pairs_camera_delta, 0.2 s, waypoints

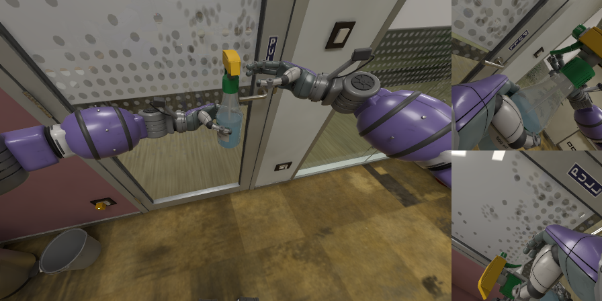R 75 -184 372, -98 16 -13, -21 -73 65, 60, tips 15 9 124, 24 84 126, 7 85 125, -10 40 66. L 21 -79 438, 90 40 -18, -42 68 -61, 61, tips 15 -11 124, 20 -89 127, 4 -86 125, -13 -88 122. Base. Head 0 48. Camera 589, 0 -67 -74

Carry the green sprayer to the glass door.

R: position x=+1 y=+1 z=-1 rotation rx=+0.1 ry=+0.0 rz=+0.1 grip=+1 thumb thumb_x=+0 thumb_y=+0 thumb_z=+0 index index_x=+0 index_y=+0 index_z=-1 ring ring_x=+0 ring_y=+0 ring_z=+0 | L: position x=+1 y=+0 z=-2 rotation rx=+0.1 ry=-0.1 rz=+0.1 grip=-15 thumb thumb_x=+4 thumb_y=-49 thumb_z=-16 index index_x=+0 index_y=+21 index_z=+0 middle middle_x=+0 middle_y=+20 middle_z=-4 ring ring_x=+1 ring_y=+7 ring_z=-1 | base forward=+4 left=+6 turn_left=+1.0
